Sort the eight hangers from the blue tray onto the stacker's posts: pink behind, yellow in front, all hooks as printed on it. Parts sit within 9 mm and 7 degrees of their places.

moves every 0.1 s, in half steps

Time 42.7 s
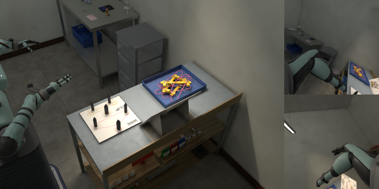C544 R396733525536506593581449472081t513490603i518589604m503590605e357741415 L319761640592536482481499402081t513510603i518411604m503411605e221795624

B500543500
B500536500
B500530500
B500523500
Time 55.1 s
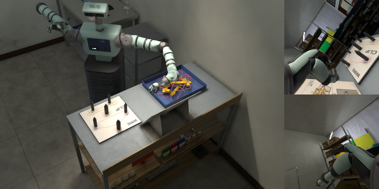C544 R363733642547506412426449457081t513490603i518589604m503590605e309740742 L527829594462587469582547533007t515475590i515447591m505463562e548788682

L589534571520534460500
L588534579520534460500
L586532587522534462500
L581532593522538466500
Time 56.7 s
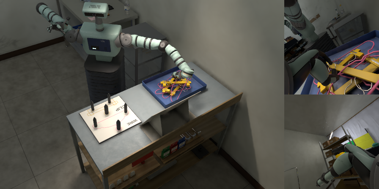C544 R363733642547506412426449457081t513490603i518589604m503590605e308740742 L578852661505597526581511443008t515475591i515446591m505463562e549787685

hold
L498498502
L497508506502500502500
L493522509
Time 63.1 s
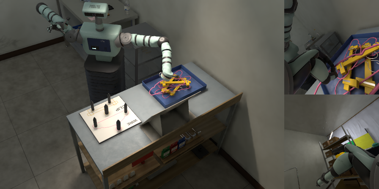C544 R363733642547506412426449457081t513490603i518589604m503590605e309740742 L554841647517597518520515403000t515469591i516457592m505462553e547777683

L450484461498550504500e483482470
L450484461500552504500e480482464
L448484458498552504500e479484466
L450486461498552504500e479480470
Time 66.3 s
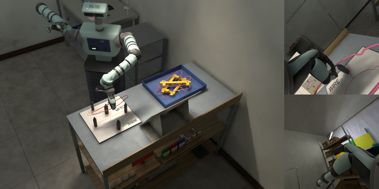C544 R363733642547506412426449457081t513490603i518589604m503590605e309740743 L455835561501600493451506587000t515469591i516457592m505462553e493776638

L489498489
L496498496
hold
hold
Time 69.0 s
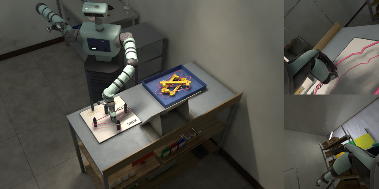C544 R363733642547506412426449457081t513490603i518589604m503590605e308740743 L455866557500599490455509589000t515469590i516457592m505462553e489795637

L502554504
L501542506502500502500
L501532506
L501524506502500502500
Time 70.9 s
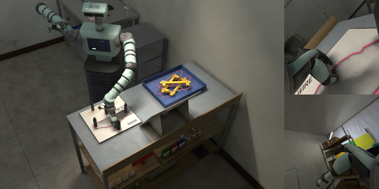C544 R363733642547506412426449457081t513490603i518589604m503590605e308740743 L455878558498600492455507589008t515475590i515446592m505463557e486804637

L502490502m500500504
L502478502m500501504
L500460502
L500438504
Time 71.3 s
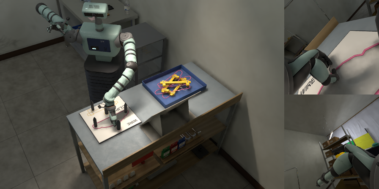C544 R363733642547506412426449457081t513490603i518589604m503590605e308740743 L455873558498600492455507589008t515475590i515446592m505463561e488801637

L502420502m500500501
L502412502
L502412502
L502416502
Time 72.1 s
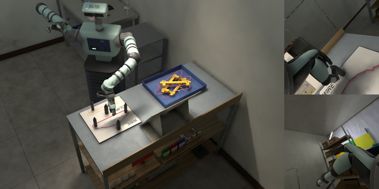C544 R363733642547506412426449457081t513490603i518589604m503590605e308740743 L455845558498600492455507589008t515475590i515446592m505463562e493782637

hold
hold
Lt500501501i500499501
Lt500506507i498492508
Lt500519513i498479513
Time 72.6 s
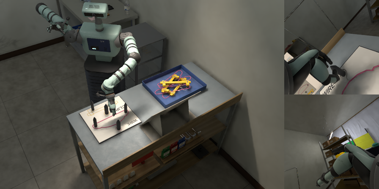C544 R363733642547506412426449457081t513490603i518589604m503590605e308740743 L455845558498600492455507589014t515479595i513440598m505463562e493782637

Lt500526513i499471510
Lt499526506i500476503
Lt498518500i501487498
Lt498510498
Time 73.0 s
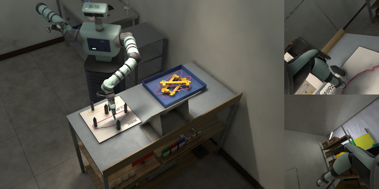C544 R363733642547506412426449457081t513490603i518589604m503590605e308740743 L455845558498600492455507589057t514507604i513413604m505463562e493782637

hold
hold
L504496504500498500500t499500500i500501500
L515496514500490500500t500494501i500506500e508504501
L531498527500480502500t500489501i500511500
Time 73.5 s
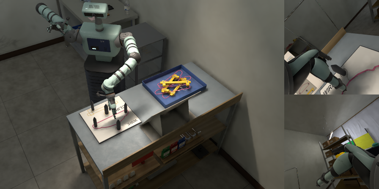C544 R363733642547506412426449457081t513490603i518589604m503590605e308741743 L456844559499600492452507588056t512509604i513418606m505463562e494782638

L555500550502466502500t500488501
L575498568502452502500t500488500i500509499
L589498577500444502500t500489500i500510500
L594500582502440502500t500489500i500505500
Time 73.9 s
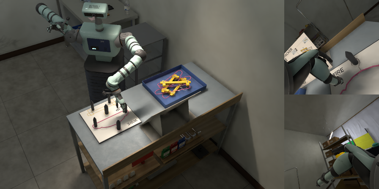C544 R363733642547506412426449457081t513490603i518589604m503590605e308741743 L471845572499600491426506567034t513494605i513431605m505463562e505777642

L594502584502438504500t500497500i500505500
L594502584502438502500t500498500
L596502584502438502500t500498500
L596500584500438502500t500501500i499500500
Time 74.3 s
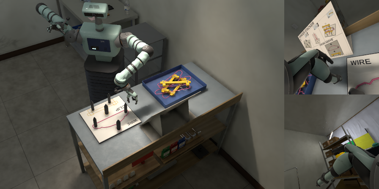C544 R363733642547506412426449457081t513490603i518589604m503590605e308741743 L493846590500600490404503527027t513489605i513435605m505463562e518774649

L594500584500438502500t500497500i500505500m500500499
L594502584502438500500t500498500i499500500m499500500
L594502584500438500500t500496500i500503500m499500500
L594500584500438502500t500499500i500498500m500500501
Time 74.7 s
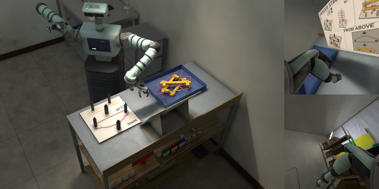C544 R363733642547506412426449457081t513490603i518589604m503590605e308741743 L514846607503599489402501481024t513486605i513437605m505463562e531772660

L594502584500440502500
L594502584498442500500
L594504584500444498500
L594506584500448500500
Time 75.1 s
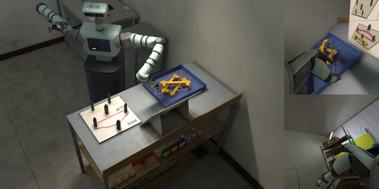C544 R363733642547506412426449457081t513490603i518589604m503590605e308741743 L535847625507599490419500441024t513486605i513436605m505463563e541772675

L594506584498450500500
L592504584498450498500
L592504582498450498500
L592506582498450498500
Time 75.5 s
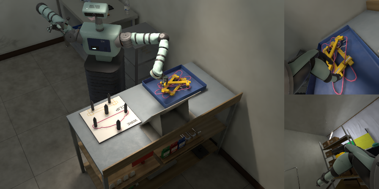C544 R363733642547506412426449457081t513490603i518589604m503590605e308741742 L553849641510599491443498418024t513486605i513436605m505463563e548772690

L590506582498450498500
L590504582498452498500
L590506580498452498500
L583508575498456498500
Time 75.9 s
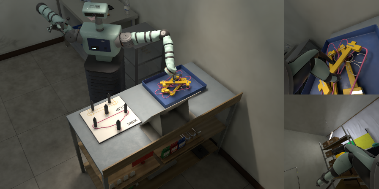C544 R363733642547506412426449457081t513490603i518589604m503590605e308740742 L577852660514599495483497402024t513486605i513436605m505463563e550771700

L568516561498464498500
L548524543500474498500
L526524525500486498500
L507518511
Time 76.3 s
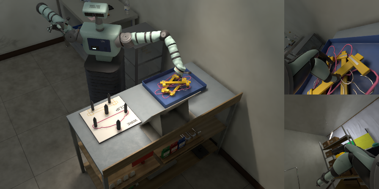C544 R363733642547506412426449457081t513490603i518589604m503590605e309740742 L589857670515599497504497400024t513486605i513436605m505463563e550772698

L500508502
L498500502
hold
hold
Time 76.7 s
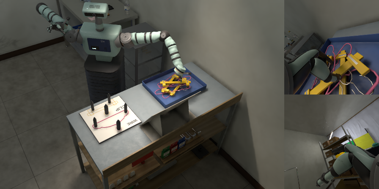C544 R363733642547506412426449457081t513490603i518589604m503590605e308740742 L589859670516599497504497400024t513486605i513436605m505463563e550773698

hold
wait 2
L496494502
hold
hold
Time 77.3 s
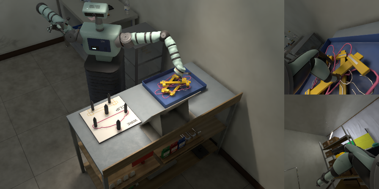C544 R363733642547506412426449457081t513490603i518589604m503590605e309740742 L589858670516599497504497400024t513486605i513436605m505463563e550773698

L498498502
hold
L498502502500500498500
L498510502498500496500
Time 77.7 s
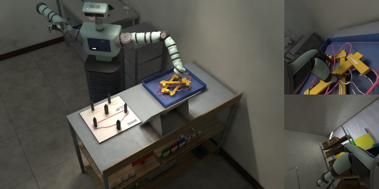C544 R363733642547506412426449457081t513490603i518589604m503590605e309740742 L589860670517599497504497400024t513486605i513436605m505463563e550773697

L498518500498502496500
L498524500
L498522500498500498500
L500514502
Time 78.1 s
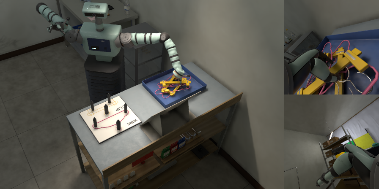C544 R363733642547506412426449457081t513490603i518589604m503590605e309740742 L589865669519598496503496400024t513486605i513436605m505463563e550775695

L500506502
hold
hold
Lt500497500i500503500
Lt500495500i500505500
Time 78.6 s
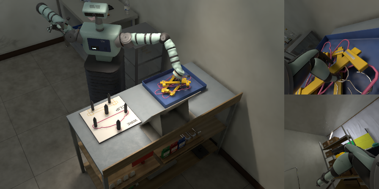C544 R363733642547506412426449457081t513490603i518589604m503590605e309740742 L589866669519598496503496400022t513485605i513437605m505463563e550775694

Lt500495500i500505500
Lt500495500i500505500
Lt500495500i500505500
Lt500495500i500505500
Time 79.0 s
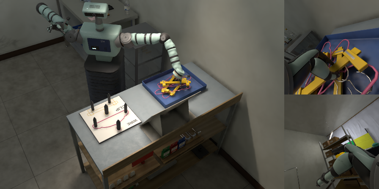C544 R363733642547506412426449457081t513490603i518589604m503590605e309740742 L589866669519598496503496400013t513479605i513443605m505463563e550775694

Lt500495500i500505500
Lt500499500i500501500
Lt501487496i502513496m500500498
Lt502475490i504524490m500500497
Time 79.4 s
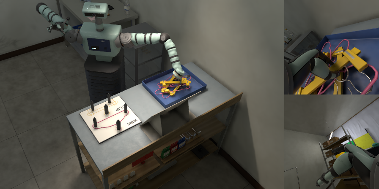C544 R363733642547506412426449457081t513490603i518589604m503590605e309740742 L589866669519598496503496400010t513477605i513445605m505463562e550775694

Lt504468485i506531484
L498494502t503469486m500500497
L498486502t503469486i506531484
L498472502m500500497
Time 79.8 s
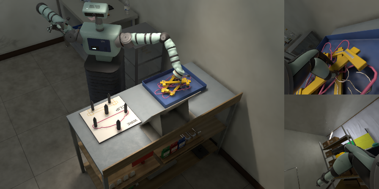C544 R363733642547506412426449457081t513490603i518589604m503590605e309740742 L589864669519598496503496400009t513475604i513446605m505463558e550775695

L498460502
L498448502
L498442504m500500497
L500452502
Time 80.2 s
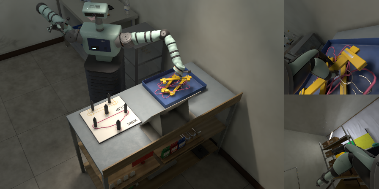C544 R363733642547506412426449457081t513490603i518589604m503590605e309740742 L589853670519598496503495400009t513475604i513446605m505463555e550771701

L500468502
L498484502m500499498
L498492502
hold
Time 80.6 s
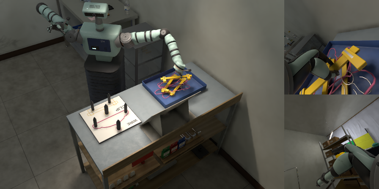C544 R363733642547506412426449457081t513490603i518589604m503590605e309740742 L589851669519598496503495400009t513475604i513446605m505462553e550770702

hold
hold
hold
L484494494500508500500
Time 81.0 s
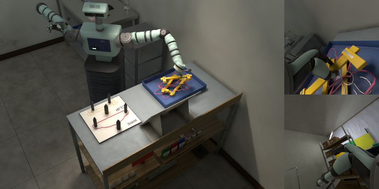C544 R363733642547506412426449457081t513490603i518589604m503590605e309740742 L589851669519598496502496400009t513475604i513446605m505462553e550770702

L465492486500518502500
L440490478498532504500
L419486470496544504500e501496526
L407484462496550504500
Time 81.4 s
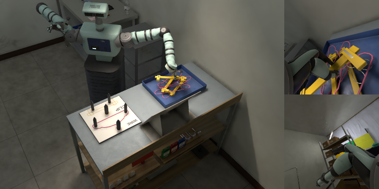C544 R363733642547506412426449457081t513490603i518589604m503590605e309740742 L574849663515598489475493403009t513475604i513446605m505462553e550769707

L404484460497554506500
L404486460499554508500
L404486458499554508500
L404486456499556508500
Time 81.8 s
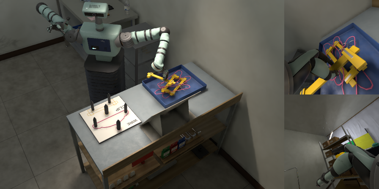C544 R363733642547506412426449457081t513490603i518589604m503590605e309740742 L552847653505599484438491422009t513475604i513446605m505462553e550768706

L404484458499554508500
L404484458501554506500
L402486458501554506500
L400488456501554508500
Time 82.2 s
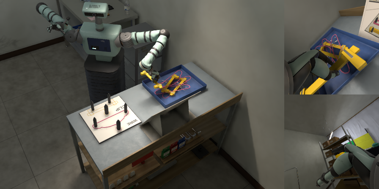C544 R363733642547506412426449457081t513490603i518589604m503590605e309740742 L531844644495599485412488454009t513475604i513446605m505462553e549769698

L400488456501554508500
L398492455503552506500
L396496453503548506500e474508419
L394498451503548506500e463502414
